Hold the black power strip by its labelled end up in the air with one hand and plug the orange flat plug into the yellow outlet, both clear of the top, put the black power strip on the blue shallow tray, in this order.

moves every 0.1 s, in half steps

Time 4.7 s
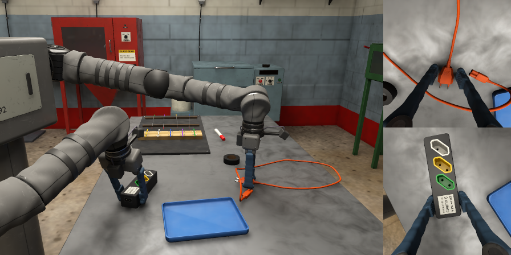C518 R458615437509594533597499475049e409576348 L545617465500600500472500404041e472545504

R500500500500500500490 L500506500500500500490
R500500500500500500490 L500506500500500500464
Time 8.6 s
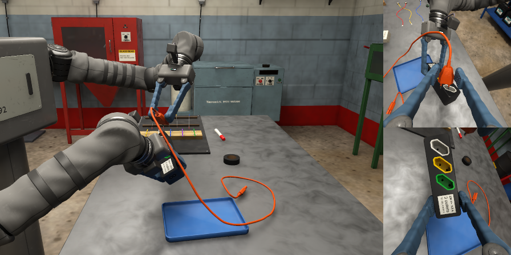C518 R487590432534561572584446506049e399580342 L477559444471567432410505544034e460550556

L465544460483536491500
L473548462485530493500
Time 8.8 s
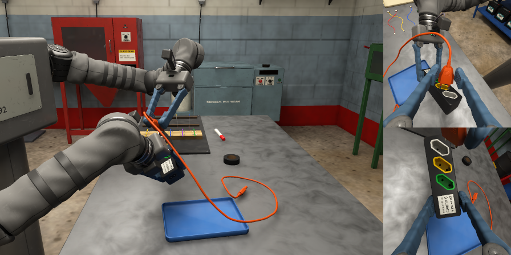C518 R487590432534561572584446506049e399580342 L474563441465565432416510553034e461553553

L482544471488522495500
L489530481492514497500
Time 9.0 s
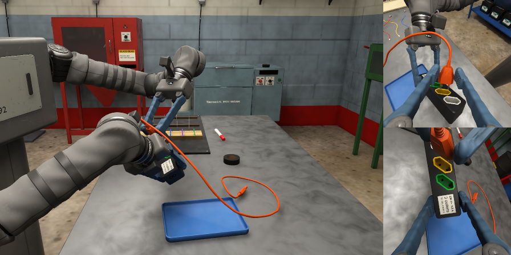C518 R487590432534561572584446506049e399580342 L473567438462563432419513558034e461556551

L495516490
hold
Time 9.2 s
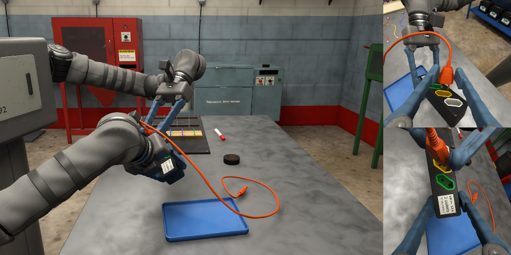C518 R487590432534560572584446506049e399580342 L472568438461562432420514559034e461557550

hold
hold
L502506506498502500500
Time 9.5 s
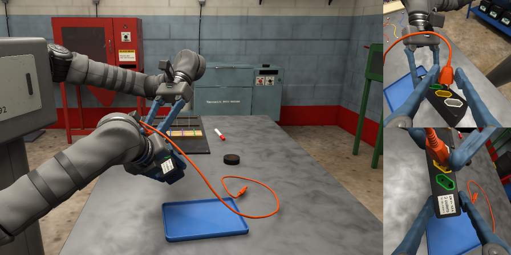C518 R487590432534560572584446506049e399580342 L472568437461562432420514559034e461557550

L507512510498504500500
L511520515
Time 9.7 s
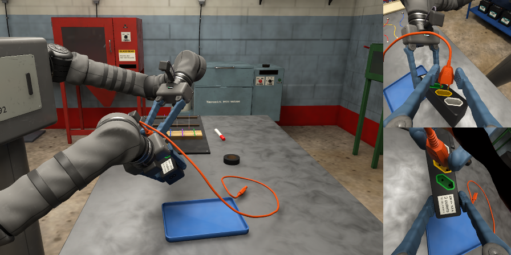C518 R487590432534560572584446506049e399580342 L473569438460562432421515560034e460558551

L513522515
L513524515
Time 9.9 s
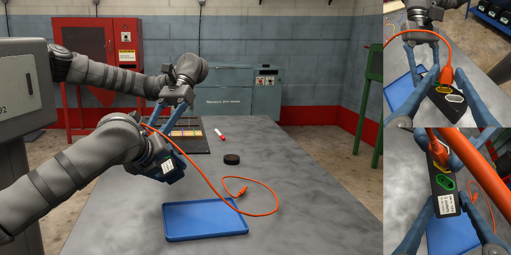C518 R487590432534560572584446506049e399580342 L474571439460562432421515560034e460558551

L515522513
L513520511
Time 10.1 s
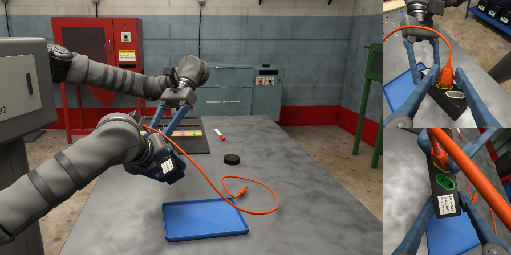C518 R487590432534560572584446506049e399580342 L475573441460562432421515560034e459558552

L511516509
L509514509
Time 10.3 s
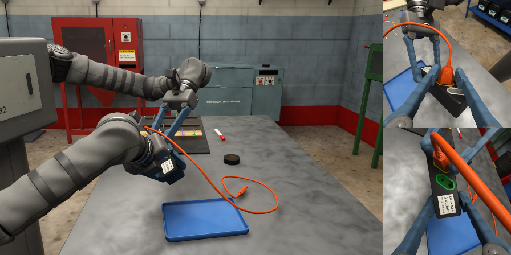C518 R487590432534561572584446506049e399580342 L476574441460562432422515560034e459559553

L507512508
hold
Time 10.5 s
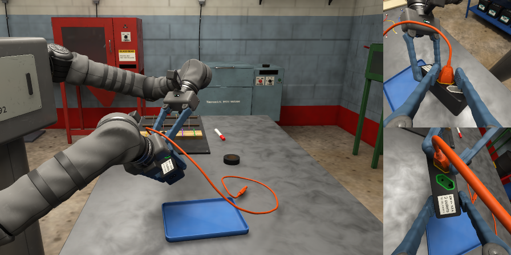C518 R487590432534561572584446506049e399580342 L476575442460562432421515560034e459559553

hold
hold
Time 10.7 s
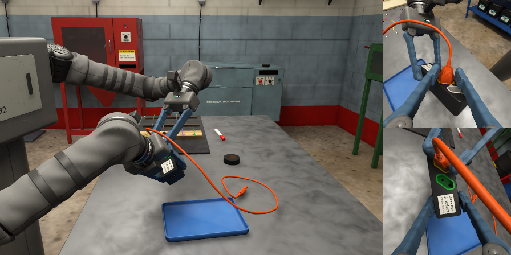C518 R487590432534561572584446506049e399580342 L477576442460562432421515560034e459559553

hold
L500498498500500502514
L498496498
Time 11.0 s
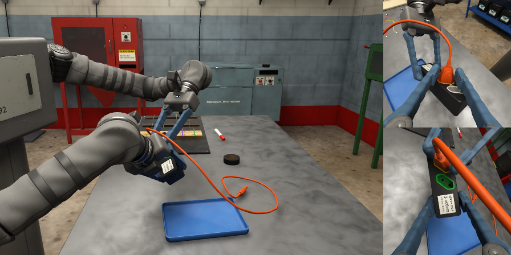C518 R487590432534561572584446506049e399580342 L477575442460561432421514560034e459559553

hold
L498496500
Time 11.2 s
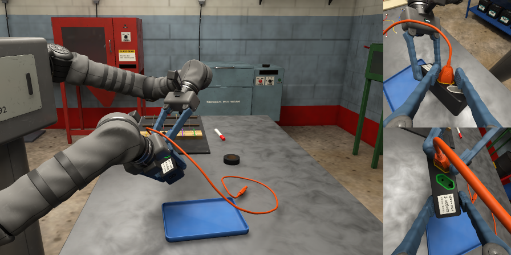C518 R487590432534560572584446506049e399580342 L477575442459561432421514560041e459559553

L503488508
L511476517
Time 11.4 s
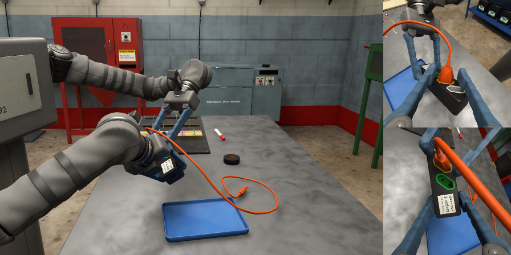C518 R487590432534560572584446506049e399580342 L477574443459561432421514560048e459559553

L534460524498500498500
L550450523500496502512
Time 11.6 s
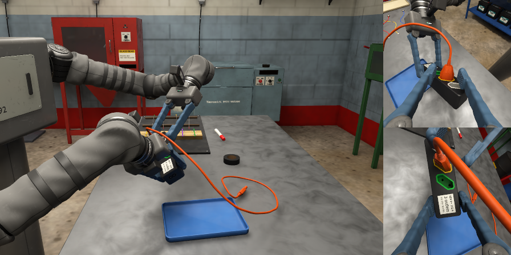C518 R487590432534561572584446506049e399580342 L480571445460561432421515560053e459557554

L543462513514472527500
L522478507532448558534e507494491
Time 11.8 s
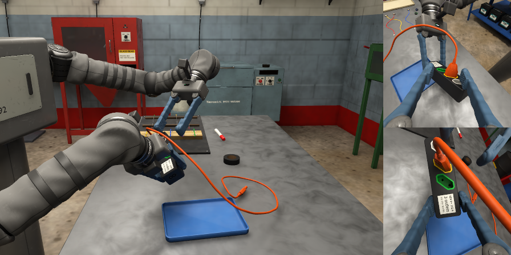C518 R487590432534561572584446506049e399580342 L484567446460561431416506554065e460554553

L506494502545428581500
L502498500550422591500
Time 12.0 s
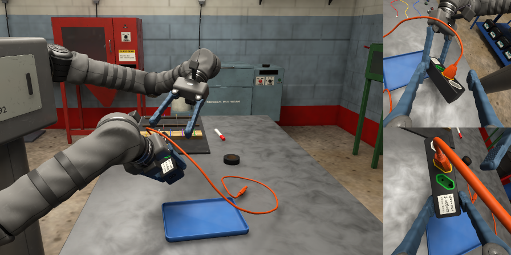C518 R487590432534561572584446506049e399580342 L484567446460561431408477533094e461555553

L500500498552420591500
L498500500552420591500
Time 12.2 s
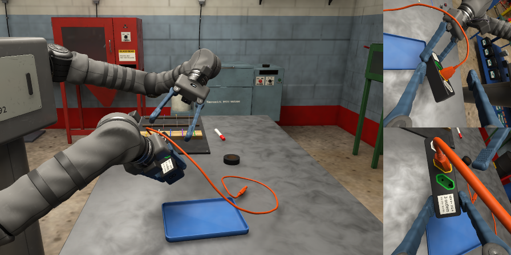C518 R487590432534561572584446506049e399580342 L484567446460560431414450506094e461555552

L500500500552420591500
L502504502550424587500
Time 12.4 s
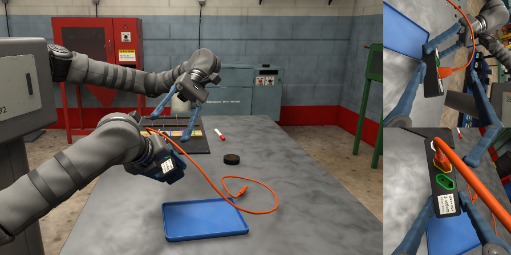C518 R487590432534561572584446506049e399580342 L484567446460561431432430478094e461555552

L510526501534446562500
L516550499518472533500
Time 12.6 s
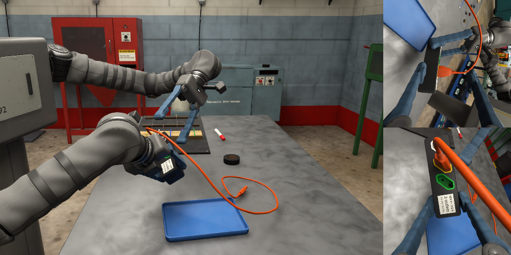C518 R487590432534561572584446506049e399580342 L485569446460560431451422461094e460555552

L505566484
L490566465
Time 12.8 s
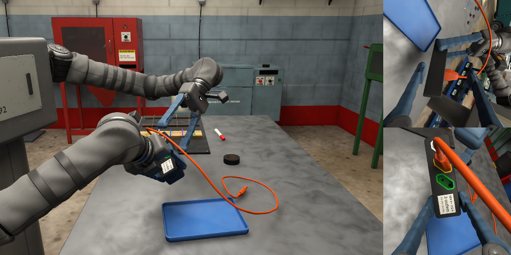C518 R487590432534561572584446506049e399580342 L486575445460560431453422459094e460557552

L473556454
L469546454
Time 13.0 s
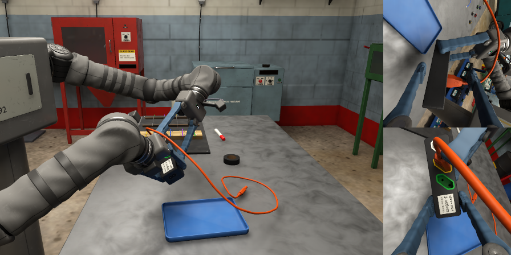C518 R487590432534561572584446506049e399580342 L484579442459560431453422459094e460560550

L474532470
L479520487
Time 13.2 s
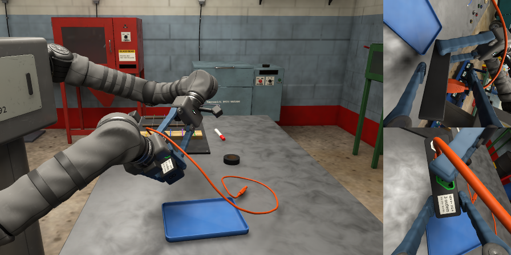C518 R487590432534561572584446506049e399580342 L481582438460560431453422459094e459563548

L488508497
hold
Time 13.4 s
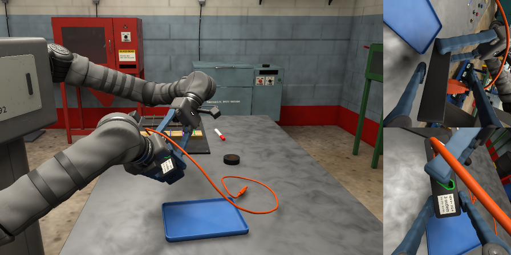C518 R487590432534561572584445507049e399580342 L480583438460560431453422459094e459563549

hold
L498500500500500500484
hold
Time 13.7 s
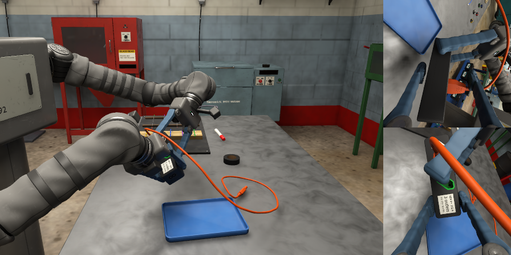C518 R487590432534561572583445507049e399580342 L480583438460560431453422459094e459564549

L500502502
hold
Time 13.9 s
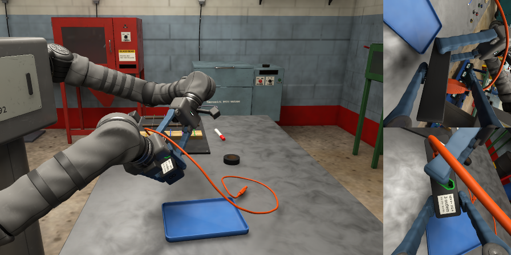C518 R487590432534561572584445507049e399580342 L480583438460560431453422459079e459564549

hold
hold
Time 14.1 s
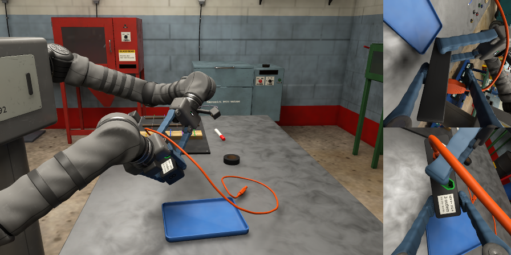C518 R487590432534561572584445507049e399580342 L480583438460560431453422459078e459564549

L500500500500500500485
L500502500
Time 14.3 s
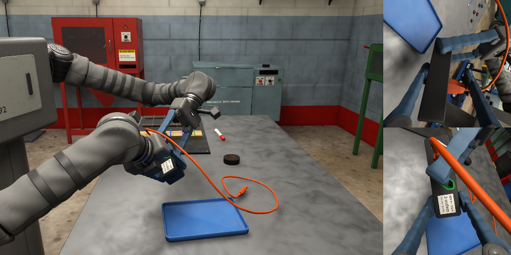C518 R487590432534560572583445507049e399580342 L480583438460560431453422459069e459564549

L500500500500500500460
L500502500500500498460
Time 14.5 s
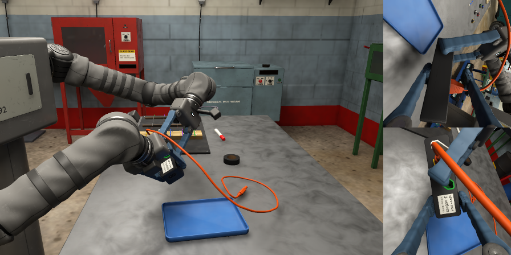C518 R487590432534561572583445507049e399580341 L480584438460561431454422458066e459564549

L500502500498502498460
L500502500498502498460
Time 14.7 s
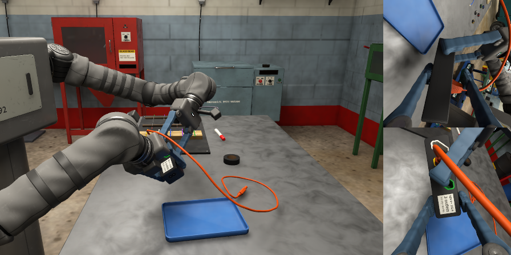C518 R487590432534560572583445507049e399580341 L480584439460561431454422458061e459564549

L502504502498502500460
L500502502498500498460
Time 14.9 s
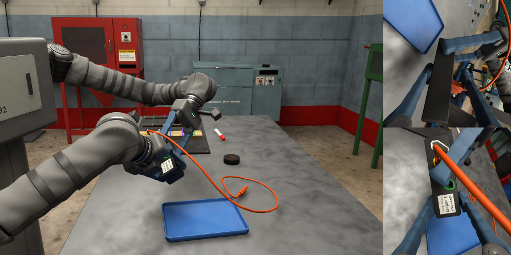C518 R487590432534560572583445507049e399580341 L481584439460561431454422458061e459564549

L500502502
L500500502500500498500
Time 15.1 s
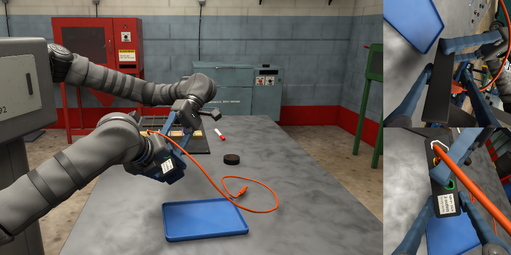C518 R487590432534561572583445507049e399580342 L481585439460560431454422458061e458564550

hold
hold
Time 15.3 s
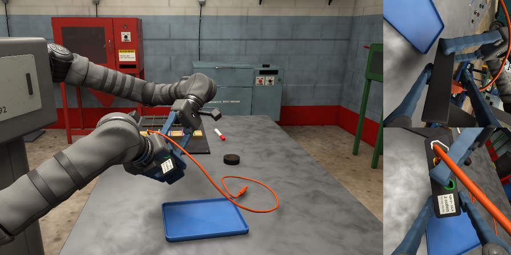C518 R487590432534561572583445507049e399580342 L481585439460560431454422458061e458564549

L500500500
hold
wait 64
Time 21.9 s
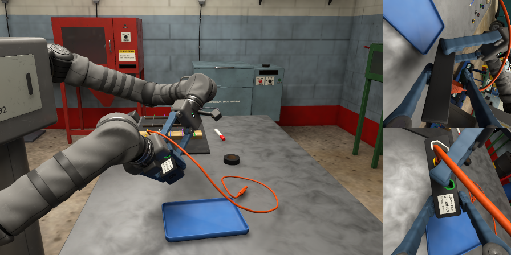C518 R487590432534560572583445507049e399580342 L481585439460561431454422458061e459564549

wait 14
L498500500500500498523
L498498500
hold
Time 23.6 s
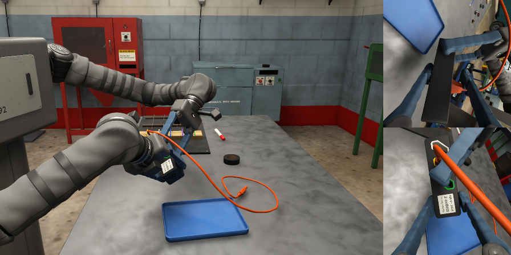C518 R487590432534560572583445507049e399580342 L481585439460561431454422458061e458564549

L500496500
L510492499
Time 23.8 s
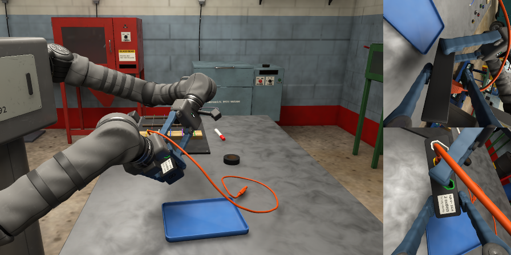C518 R487590432534560572583445507049e399580342 L481584439460561431453422458076e458564549

L520484505
L534464530
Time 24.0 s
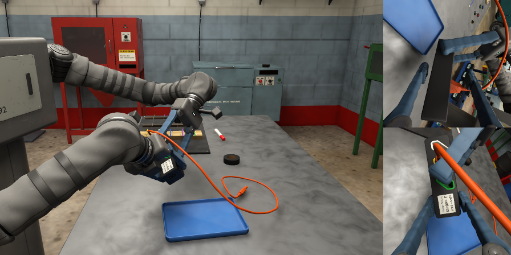C518 R487590432534561572584446506049e399580342 L482583439460561431453422458084e459563549

R500500500500502500500 L542444555e505468518
R502500496500508504500 L545424573
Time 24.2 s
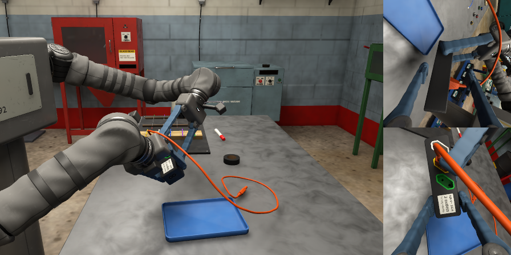C518 R487590432534561572584446506049e399580342 L485579443460561431453422458084e460560550

R503502492501514508500 L543416575
R507502485501524514500 L541404569
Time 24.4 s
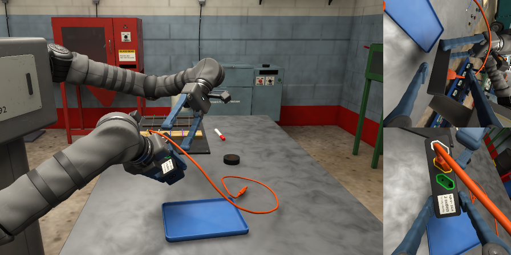C518 R487590431535561571585447503049e399580342 L489572449461561431453422458084e460556553

R511504483501534518500e496508504 L536400564
R513504479501540522500 L530408554
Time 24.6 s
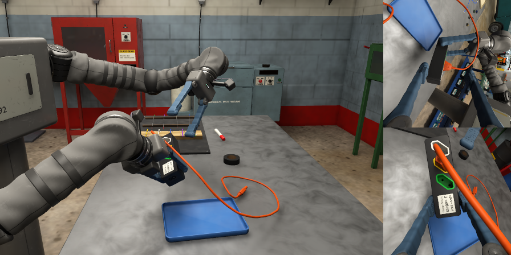C518 R488591430538563567587452496049e399580341 L493564455461561431453422458084e461551554

R513506479501542522500 L523424543
R511506477501542522500 L514452525
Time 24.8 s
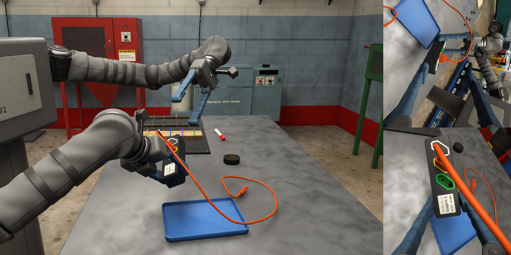C518 R489591428541565564589456487049e399581342 L494558458461561431453422458084e461546555

R511506477499540522500 L507476512
R511506477499540522500
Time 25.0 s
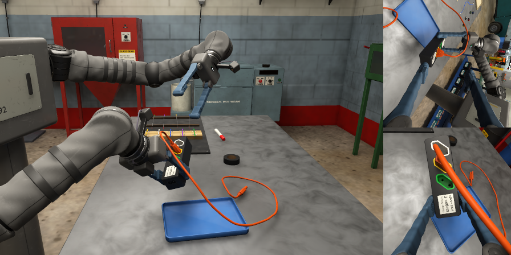C518 R490592426545568557589464473049e399580342 L496554461461561431453422458084e462545555

R513506477499540522500
R511508479501542522500
